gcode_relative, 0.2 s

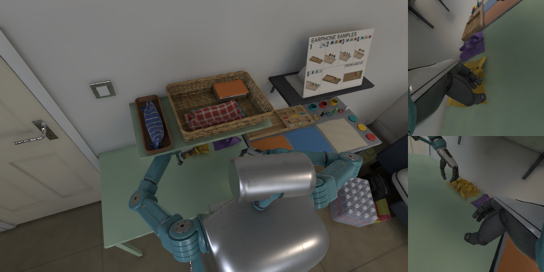R 401 -193 97, -2 34 -94, 96 27 7, 44, tips 15 17 124, 21 76 126, 4 77 125. L 567 96 44, 1 -3 -100, -45 89 -3, 23, tips 15 -27 124, 21 -65 126, 4 -66 125. Base. Camera -12 260 1095, 53 -24 -81, -33 -94 6

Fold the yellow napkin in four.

T1 G91 G1 X0.0 Y0.0 Z0.0 A0.0 B0.0 C0.0 S43.8
T2 G91 G1 X8.3 Y1.7 Z-6.8 A-0.1 B0.3 C-1.2 S16.9
T2 M100 (thumb) 0.1 -1.7 0.2
T2 M100 (middle) 0.0 1.4 0.2
